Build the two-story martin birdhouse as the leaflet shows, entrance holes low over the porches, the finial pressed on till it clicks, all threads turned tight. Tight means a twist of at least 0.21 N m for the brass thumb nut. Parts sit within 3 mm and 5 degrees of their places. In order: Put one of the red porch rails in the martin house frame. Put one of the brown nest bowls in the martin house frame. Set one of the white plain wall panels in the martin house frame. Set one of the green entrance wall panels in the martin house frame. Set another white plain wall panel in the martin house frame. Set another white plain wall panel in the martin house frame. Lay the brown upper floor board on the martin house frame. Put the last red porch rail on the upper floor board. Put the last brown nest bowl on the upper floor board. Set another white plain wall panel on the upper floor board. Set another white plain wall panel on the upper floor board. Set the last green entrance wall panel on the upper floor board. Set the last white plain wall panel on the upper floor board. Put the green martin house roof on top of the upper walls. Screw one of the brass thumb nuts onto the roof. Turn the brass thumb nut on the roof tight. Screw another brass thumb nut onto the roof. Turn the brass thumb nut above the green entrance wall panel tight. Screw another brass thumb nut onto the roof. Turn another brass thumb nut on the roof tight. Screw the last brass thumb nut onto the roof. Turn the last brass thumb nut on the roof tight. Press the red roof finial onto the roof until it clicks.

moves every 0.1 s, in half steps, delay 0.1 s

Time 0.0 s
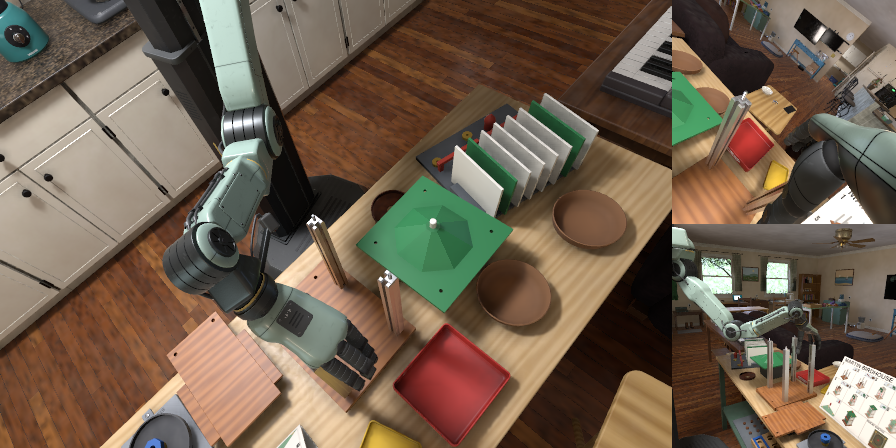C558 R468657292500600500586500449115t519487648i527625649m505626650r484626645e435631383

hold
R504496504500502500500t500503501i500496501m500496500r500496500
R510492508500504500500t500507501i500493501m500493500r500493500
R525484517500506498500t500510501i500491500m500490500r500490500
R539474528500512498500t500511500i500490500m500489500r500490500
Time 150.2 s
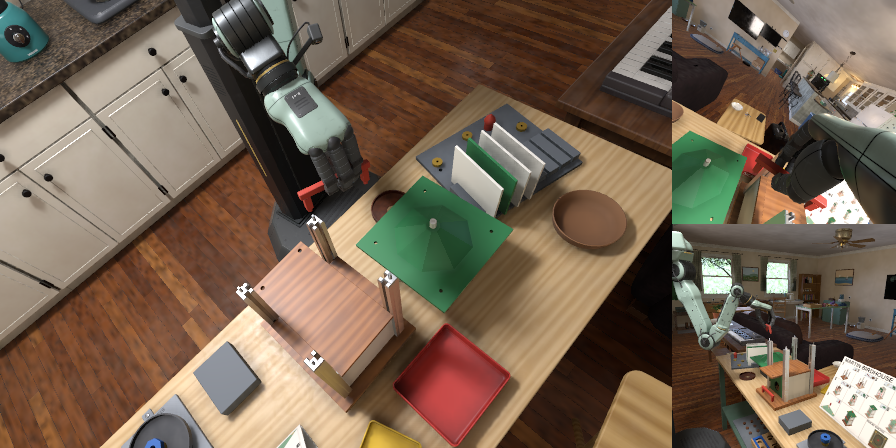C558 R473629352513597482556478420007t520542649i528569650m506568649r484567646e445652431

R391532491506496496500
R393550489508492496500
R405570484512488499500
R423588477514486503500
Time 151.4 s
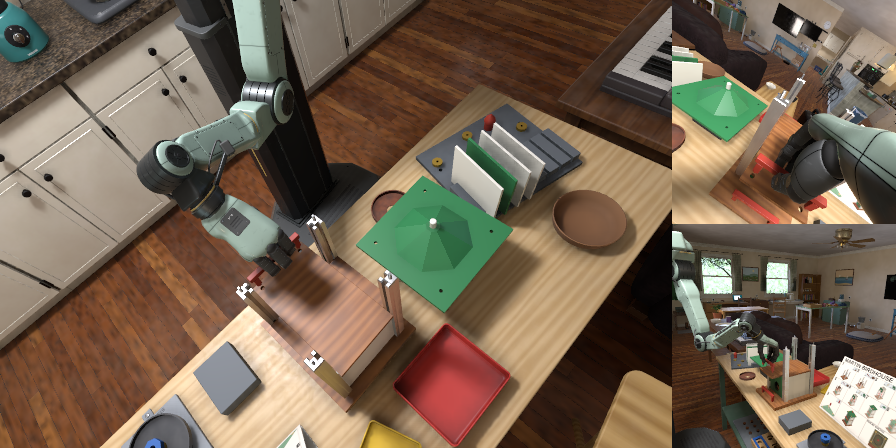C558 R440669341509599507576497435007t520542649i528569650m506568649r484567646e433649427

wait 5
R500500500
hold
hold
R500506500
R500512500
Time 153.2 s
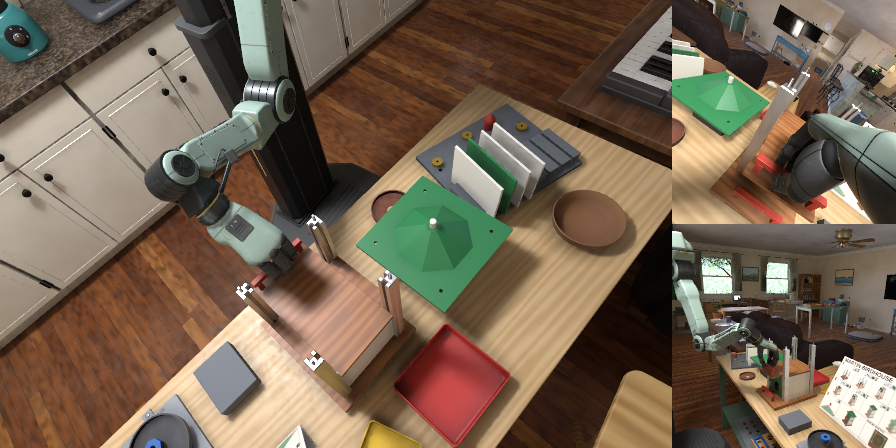C558 R440674341510599506576496436007t520542649i528569650m506568649r484567646e433650429

hold
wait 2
Rt499506498i500497499m500499499
Rt500501500i500499500m500499500r500499500
Rt500499500i500501500m500501500r500501500
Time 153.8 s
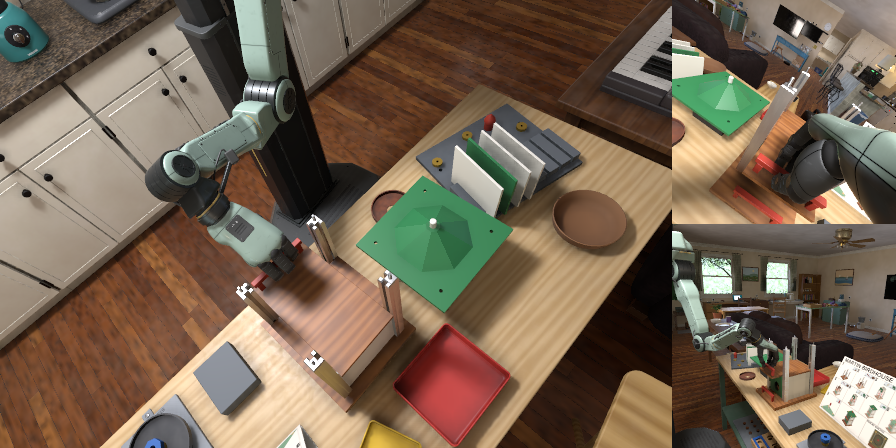C558 R440675341510599505576496436008t520542649i528569650m506569649r484567646e433650429

Ri500501500m500501500
Rt500499500i500501500m500502500r500502500
Ri500502500m500502500r500502500
Rt500495500i500505500m500505500r500506500
Rt500494500i500507500m500507500r500510500
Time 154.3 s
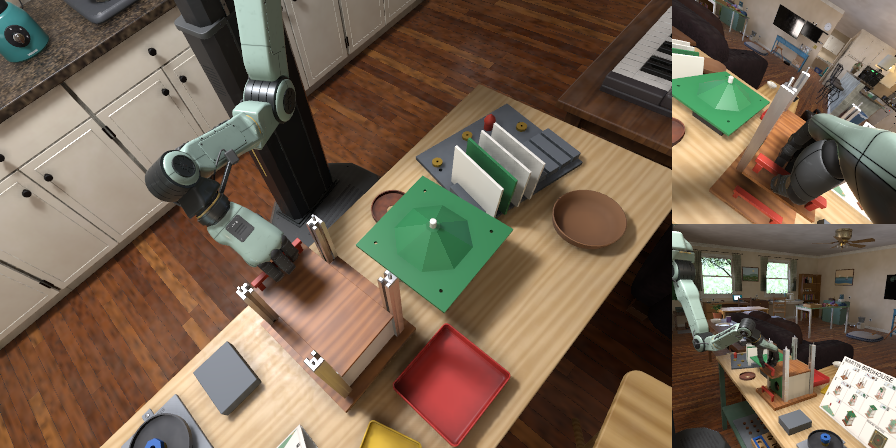C558 R440675341510599505576496436012t520540649i528571650m506570650r484569646e433650429

Rt499495499r500508500
hold
Ri499500500
hold
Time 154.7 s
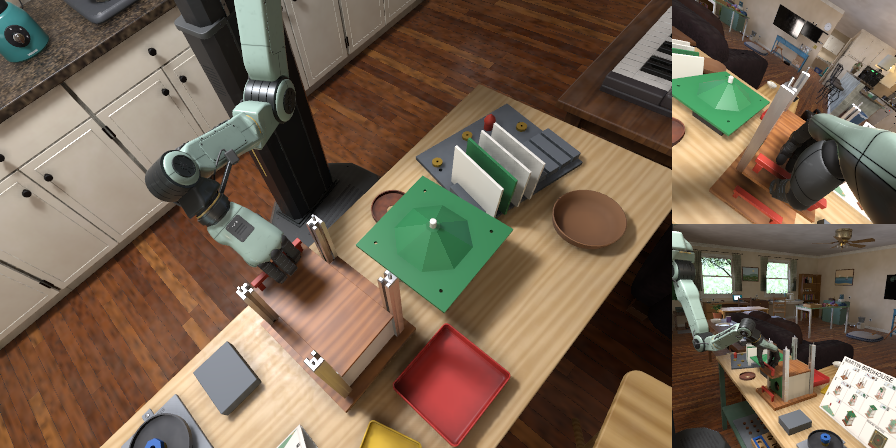C558 R440675341510599505576496436024t520534648i527578650m506577650r484578646e433650429

hold
hold
R498490502
R496476504
R494462506
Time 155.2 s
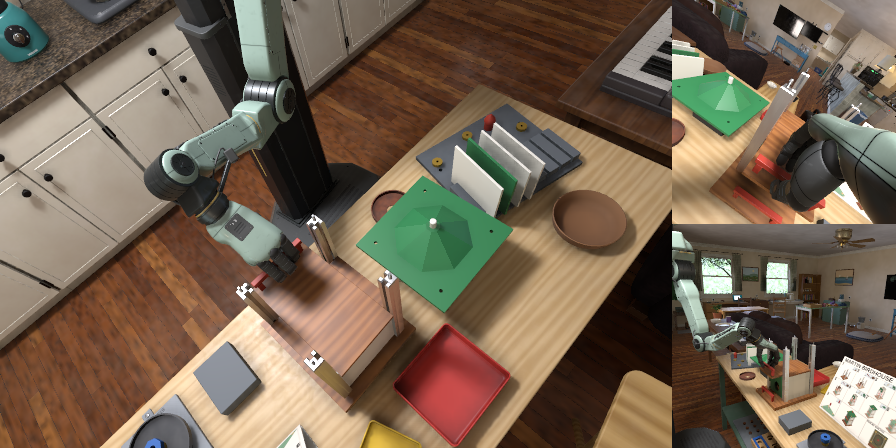C558 R439672341510599505576496436024t520534648i527577650m506577650r484578646e433650429

R494452504
R502450494500502500500
R515454481496506500500
R538448462492512500500
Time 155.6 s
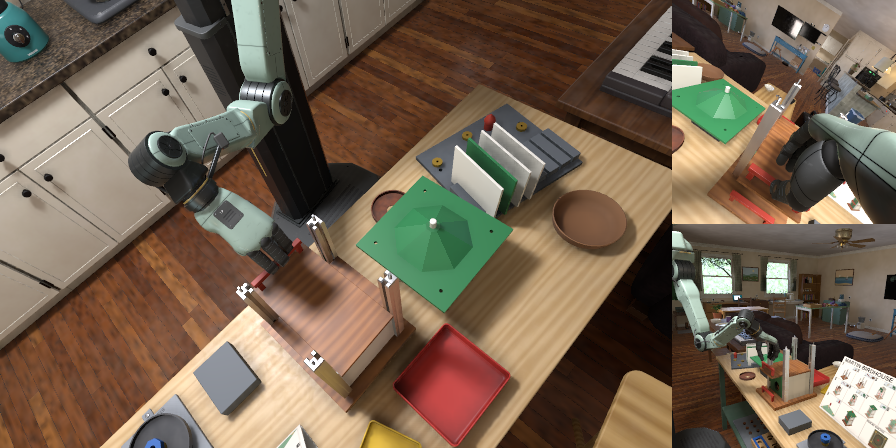C558 R440661340510599503575495434024t519534648i527577650m506577650r484578646e432648425

R560442449490518500500
R580438446486520501500
R594438452484522501500
R607446469484522501500
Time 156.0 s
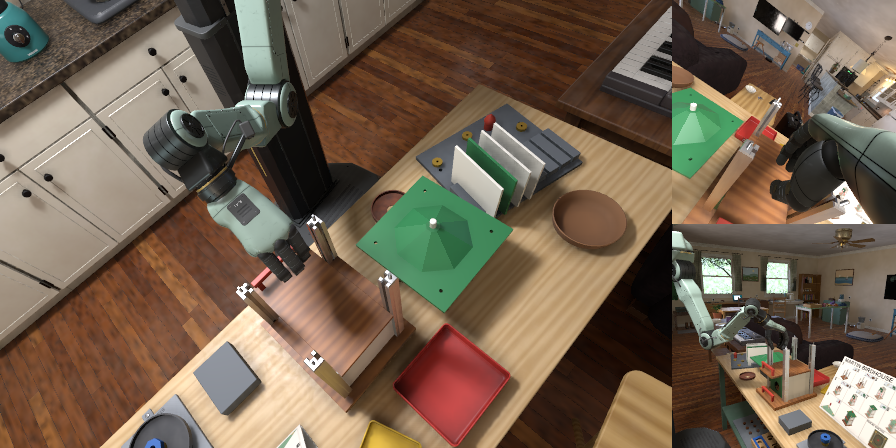C558 R456648328509599493564489424024t519534648i527577650m506577650r484578646e439647419

R616456487486522501500
R620472507486520501500
R621486521486518503500
R619500529488516503500
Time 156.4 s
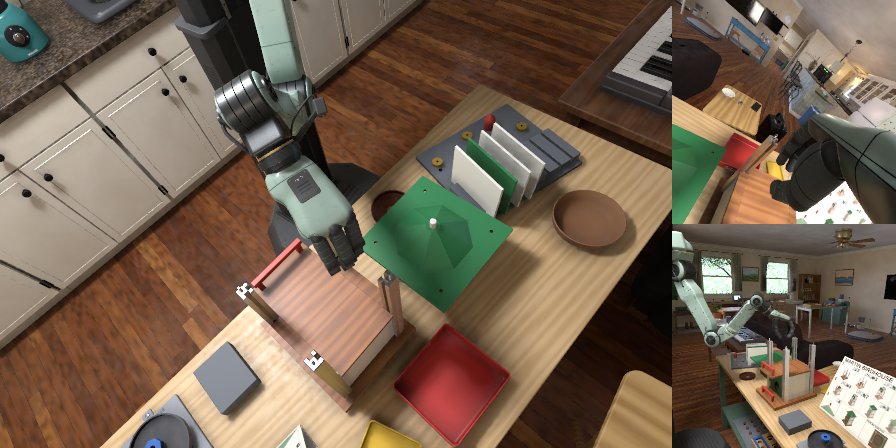C558 R482641328505598482552482417024t519534648i527577650m506577650r484578646e451649423

R618510533492514500500
R617522531494512498500
R619534527494510500500
R617544523494506500500
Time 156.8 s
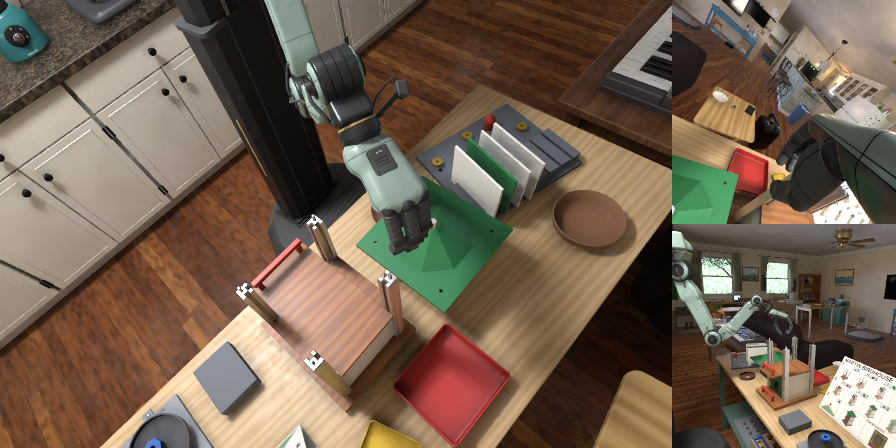C558 R508646334502597477543478413024t519534648i527577650m506577650r484578646e462651432

R617548521496504498500
R615550521498504498500
R615552521498502498500
R613556521498502498500
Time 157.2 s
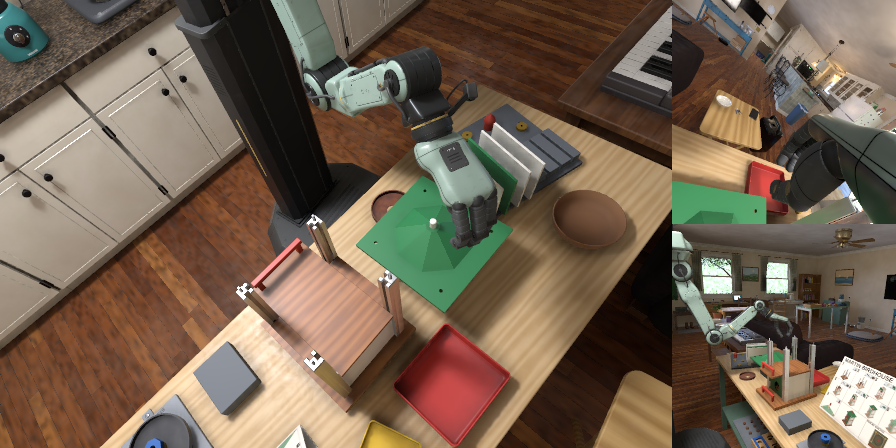C558 R534657339502597475541476412024t519534648i527577650m506577650r484578646e470651436

R611556525
R611556529
R609556531498498496500
R606558537
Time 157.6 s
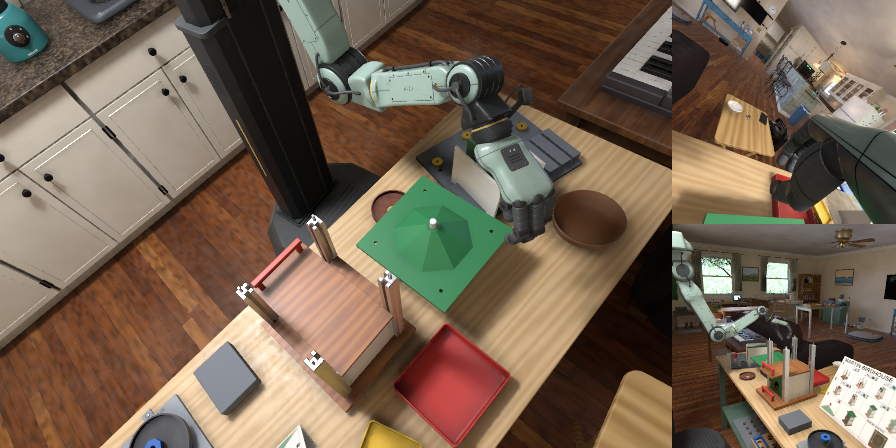C558 R558669345502596474540475412024t519534648i527577650m506577650r484578646e479649438

R604558543500498496500
R598560552500498496500
R593560560498496494500
R585560570498494494500
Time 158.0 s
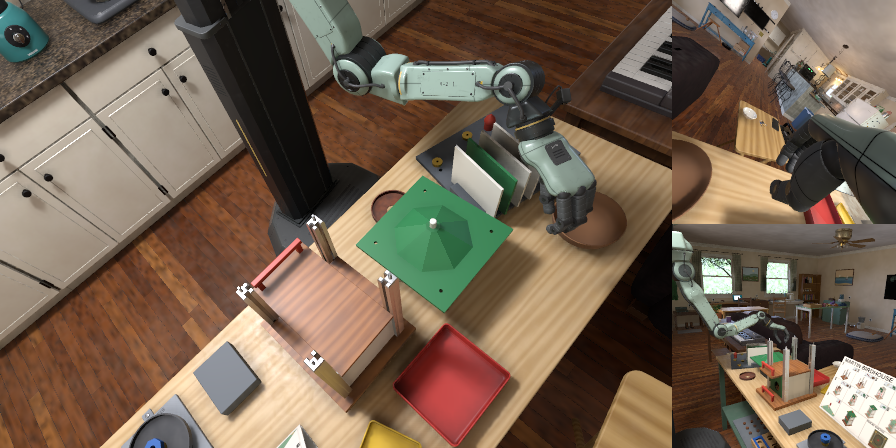C558 R581682357505596473541473413024t519534648i527577650m506577650r484578646e488646441

R577560577498494492500
R566562583498492492500
R556562588498490492500
R542556582498492492500
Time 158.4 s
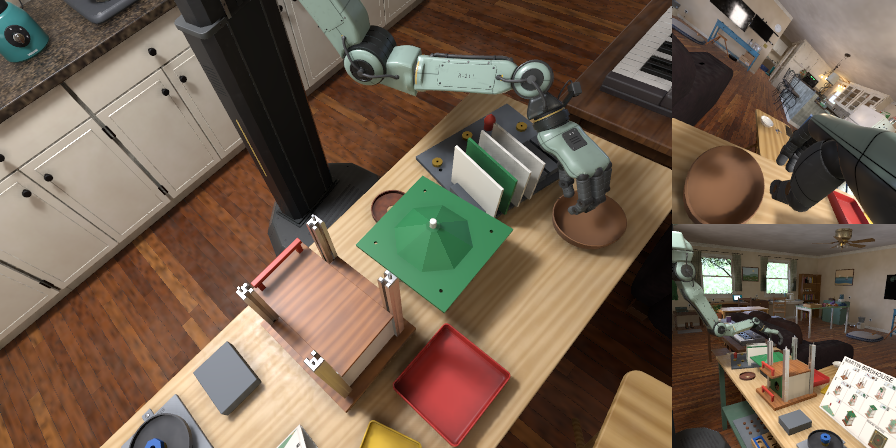C558 R596695375511595471544469416024t519534648i527577650m506577650r484578646e492645447

R529546571498494492500
R518532549500494494500
R509520530500496496500
R505510514
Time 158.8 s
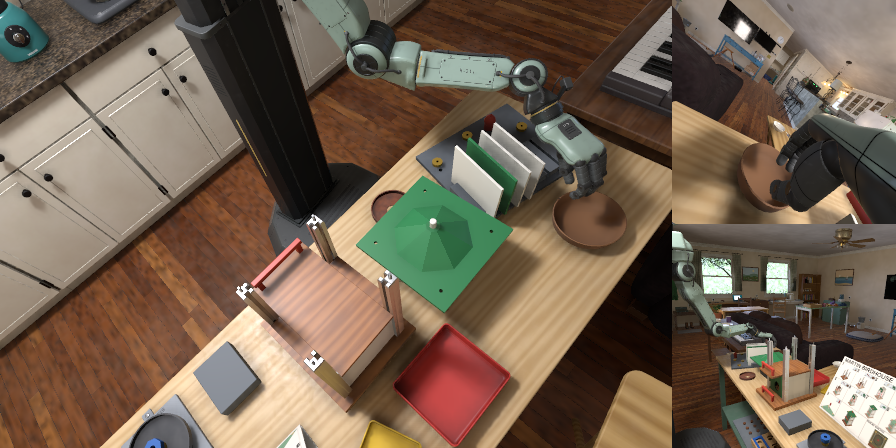C558 R601702386516594470546466418024t519534648i527577650m506577650r484578646e493646451

hold
hold
hold
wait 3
R498508500
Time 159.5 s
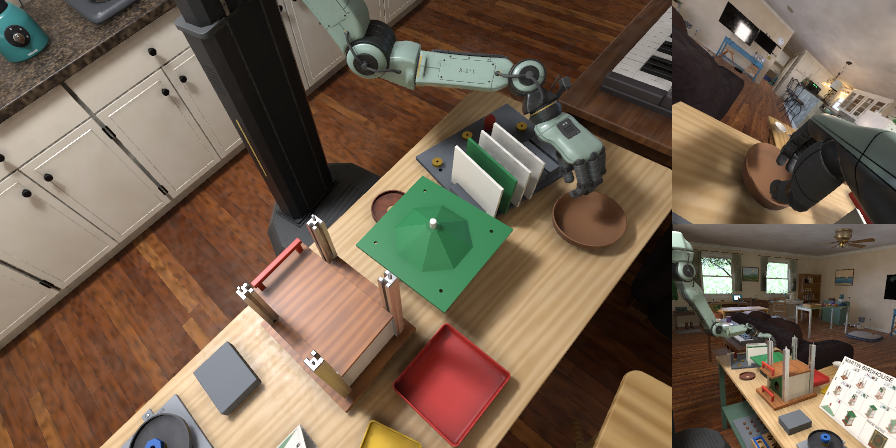C558 R601703387517594470546466418024t519534648i527577650m506577650r484578646e493646452

R498520502502498500500
R500536504
R500546504
R500546502
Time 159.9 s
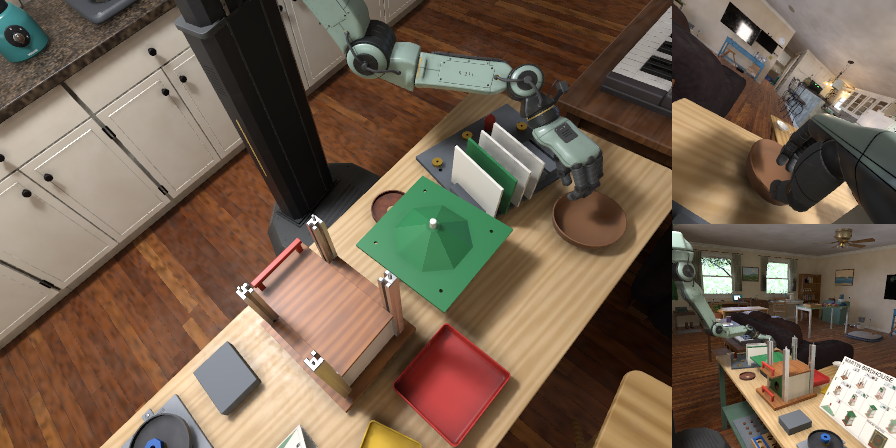C558 R601708388517594471547466418024t519534648i527577650m506577650r484578646e493646452

R500540502
R500530500
R500522500
R498512500
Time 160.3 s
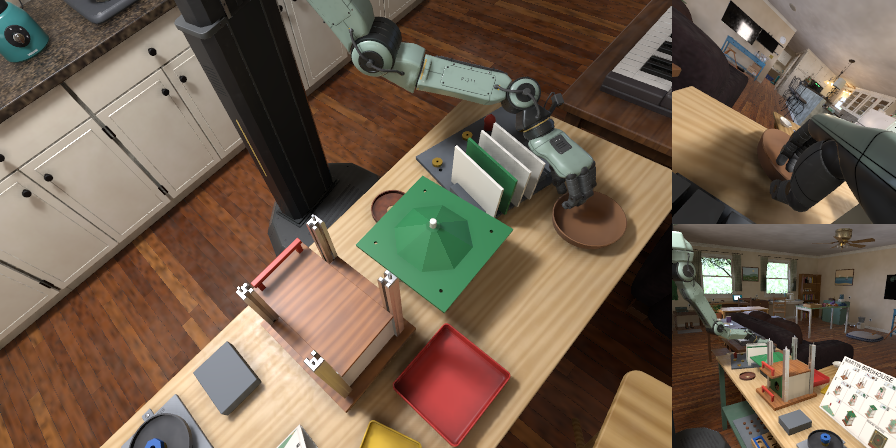C558 R601717388517594471547466418024t519534648i527577650m506577650r484578646e496643451

hold
R500500500500498500500
hold
hold
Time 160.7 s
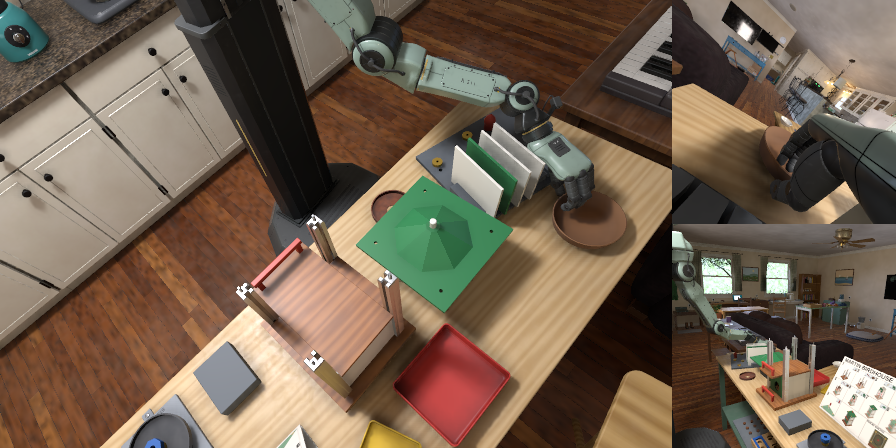C558 R601718388517594471547466419024t519534648i527577650m506577650r484578646e496644451

Rt500501500i500498500m500499500r500498500
Rt500504500i500494500m500495500r500495500
Rr500495500
Ri500494500m500495500r500494500
Rt500503501i500494500m500495500r500494500
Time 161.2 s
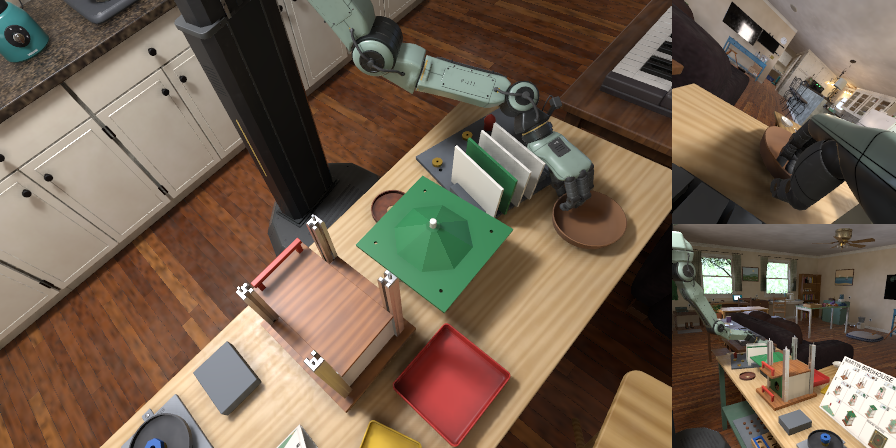C558 R601718388517594471547466419016t520538648i527572650m506573650r484573646e496644451

Ri500494500m500495500r500494500
Rt500504500i500494500m500495500r500494500
Rt500506500i500494500m500495500r500494500
Rt500506500m500495500
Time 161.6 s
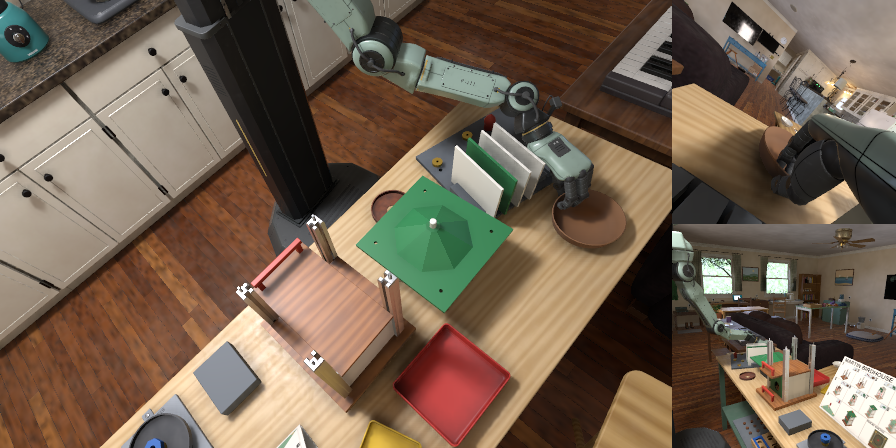C558 R601718388517594471547466419006t520541649i527565651m506567650r484566646e496644451

Rt500501500i500497499m499500500r500499499
Rt501509497i500493497m500499499r500497499
Rt501517493i500488495m500498498
Rt502523491i499486494m501495497r500497499
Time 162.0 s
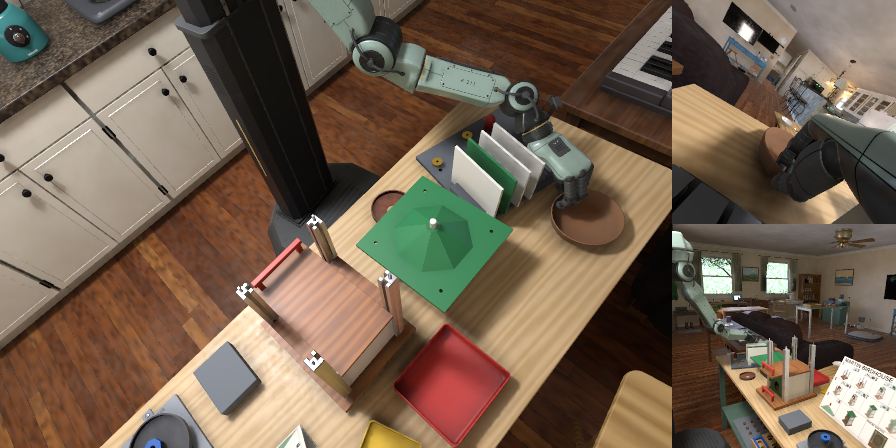C558 R601718388517594471547466419003t520542649i527563651m505565650r484564646e496644451

Rm500496498r501496498
Rt502522492i499484494m500497499
hold
Ri499484494
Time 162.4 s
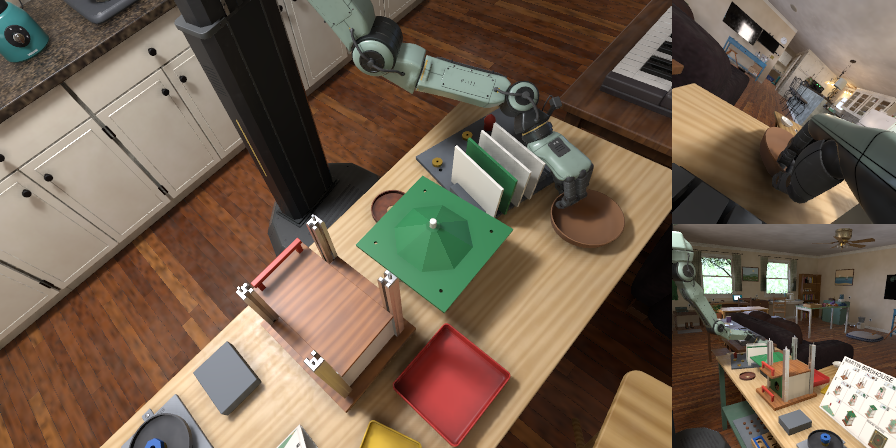C558 R601718388517594471547466419000t520544648i528563651m505561648r484564646e496644451

R500498500t501522492
R500490502496500498500
R498478502492500496500
R498464498490502496500
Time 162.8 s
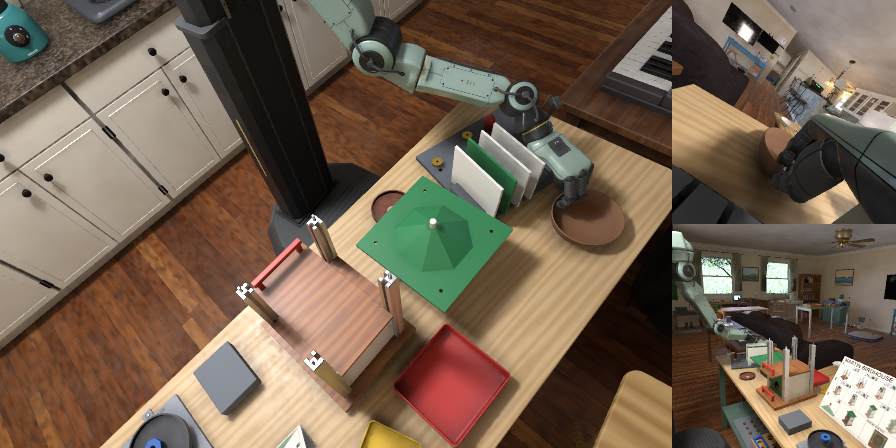C558 R601717388518593469547464419000t520544648i528563651m505561648r484564646e495645451

R498454492490502496500
R493444478492502500500
R486438465496502504500
R480426447496504506500
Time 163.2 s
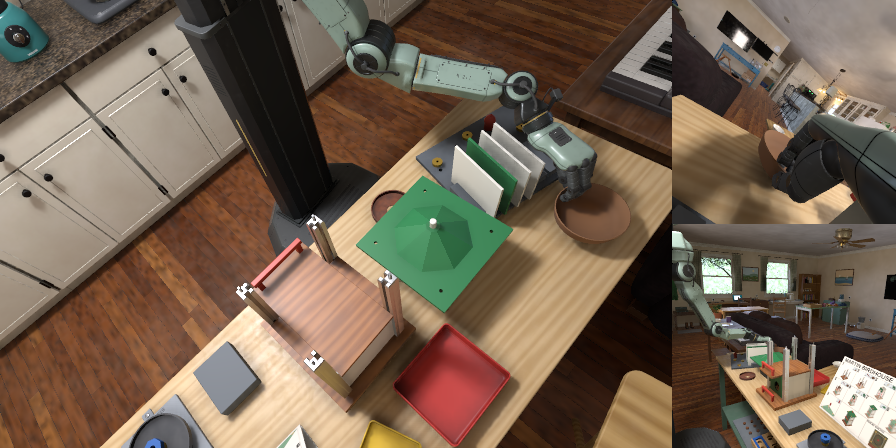C558 R600706385518591463546459421000t521544648i528563651m505561648r484564646e491647452

R469418435496506508500
R459414432494506508500
R453414430494504508500
R443420430494504506500
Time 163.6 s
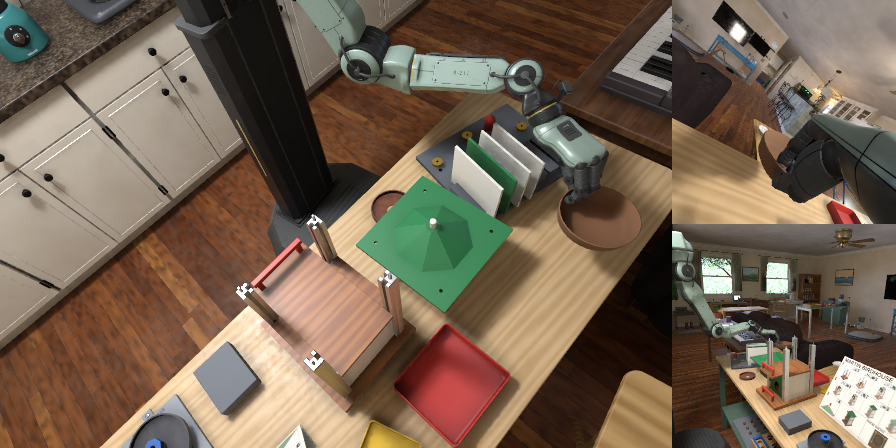C558 R592688371512591460545459421000t521544648i528563651m505561648r484564646e488647448

R435422433494504502500
R427426437492502502500
R421430439492502500500
R415434444492502500500
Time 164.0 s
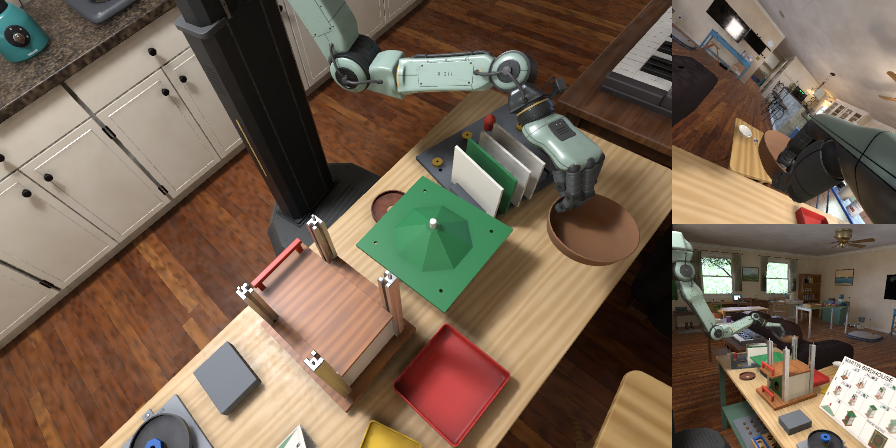C558 R577671356509589456545457422000t521544648i528563651m505561648r484564646e480650445

R412436448492502500500
R408438452492500498500
R404440454492500496500
R400440458490500496500
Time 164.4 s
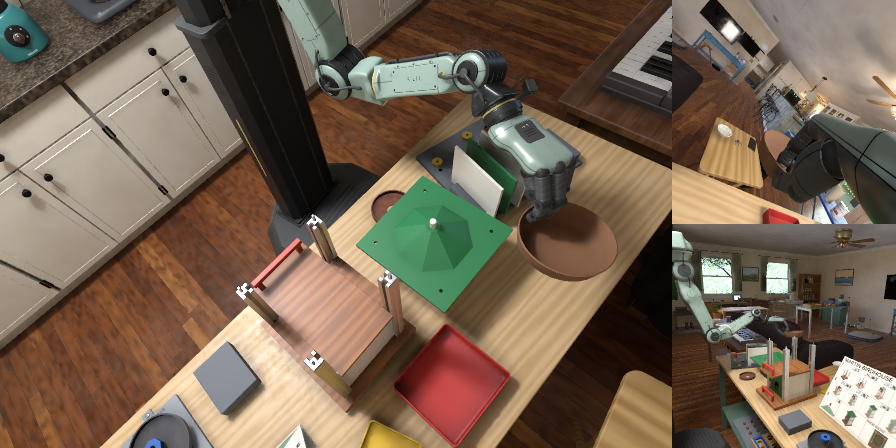C558 R557657344510587451544452424000t521544648i528563651m505561648r484564646e471653444

R398444462490500498500
R396448465492500498500
R394450467492500496500t500521492i499483493m500498499r500497499
R391454473492500496500
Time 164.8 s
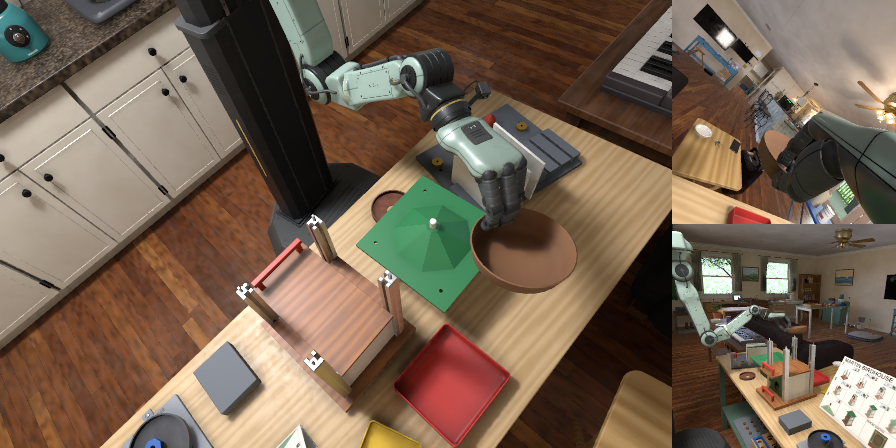C558 R535644336513583446543447428000t521544648i528563651m505561648r484564646e462655445

R389456477492500494500
R385462479492500494500
R383468481494500496500r500495498
R383478485496500496500
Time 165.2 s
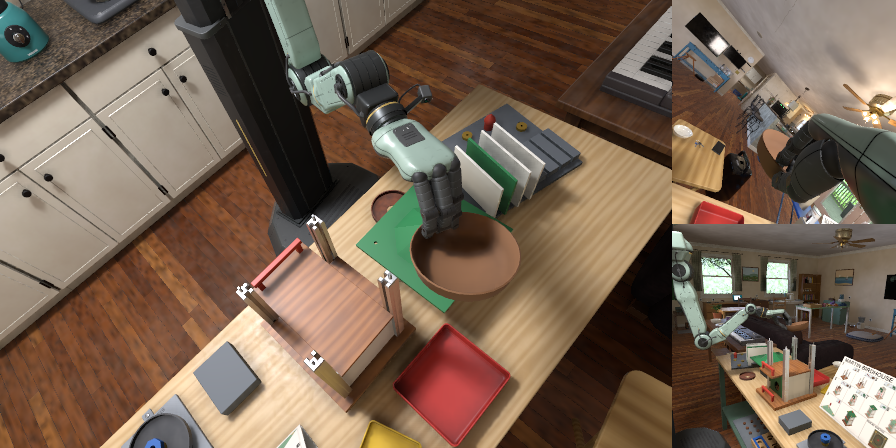C558 R510635330517579442542441431000t521544648i530563651m505561648r484565646e454656447

R385484487496498494500
R387494491498498494500
R392504495498496494500
R396516497500494496500
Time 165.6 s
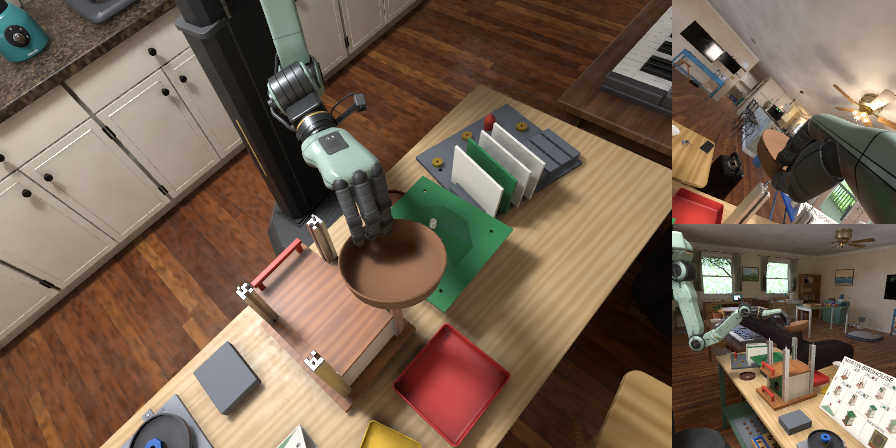C558 R488632328521578440541438433000t521544648i530563651m505561648r483565646e449657449

R400528498504490498500
R406542498508484498500r501494497
R412564498512476501500
R422584495516470505500
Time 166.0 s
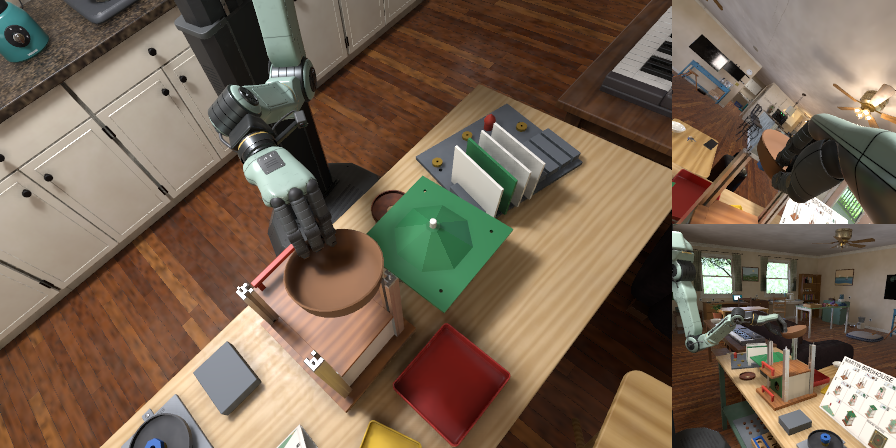C558 R463640328530579446546438436000t521544648i530563651m505561648r483564646e442656447

R444596490520466509500
R461598488523464511500
R475588487519466513500
R485570489515472511500
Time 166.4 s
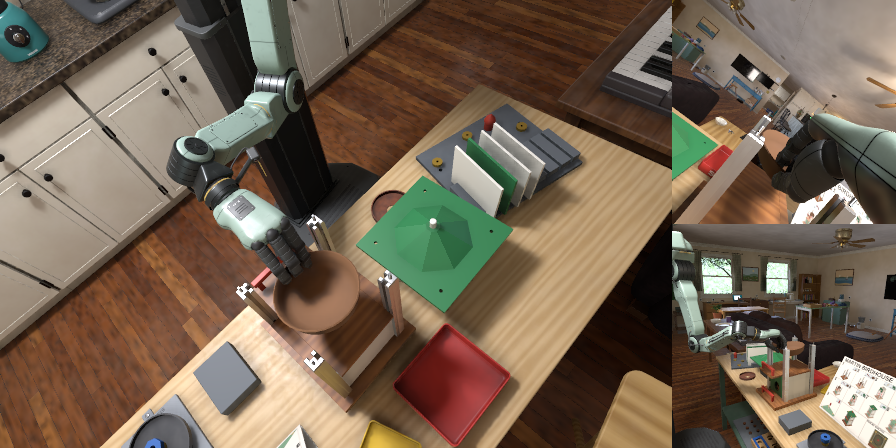C558 R452661326536587466566451443000t521544648i530563651m505560648r484564646e435653435

R494546492510482510500
R498526496506490506500t499522492i496483492r501495498
R500510500
R500502500
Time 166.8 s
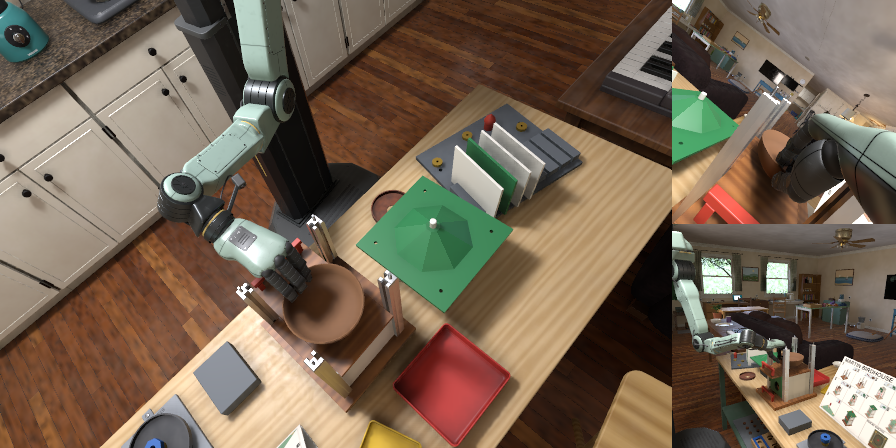C558 R450671325535591476575458449000t520544648i528563651m505561648r484564646e433650429

Rt501521492i501484494
hold
R500500500
hold
